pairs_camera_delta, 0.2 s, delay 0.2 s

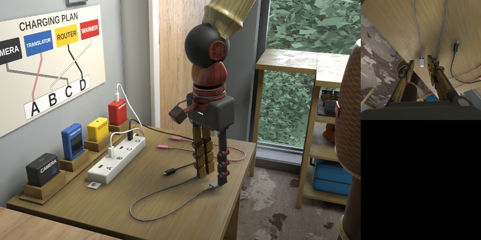R 72 111 792, 8 89 44, -63 -30 72, 39. Base. Camera 457, 1 -92 -39

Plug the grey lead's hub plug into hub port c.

position x=-5 y=+14 z=+5 rotation rx=+0.5 ry=-0.4 rz=+0.8 grip=-14 | base forward=+0 left=+0 turn_left=+0.0
